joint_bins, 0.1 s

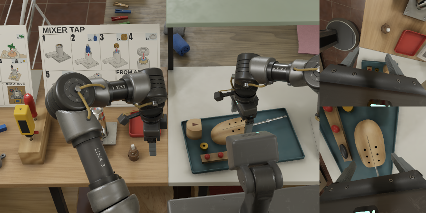R joints 111 7 -126 79 -61 26 -118, 598 -120 67, 0 0 -100, 98 18 0, 102. L joints 124 23 -121 111 -64 23 80, 494 185 139, 0 0 -100, 100 -9 0, 76. Torso joints 709. Base. Camera -462 226 1409, 65 -5 -76, -10 -99 -3

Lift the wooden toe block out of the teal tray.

123 127 127 127 130 124 127 237 128 128 128 128 128 128 128 177 128 128 128 128
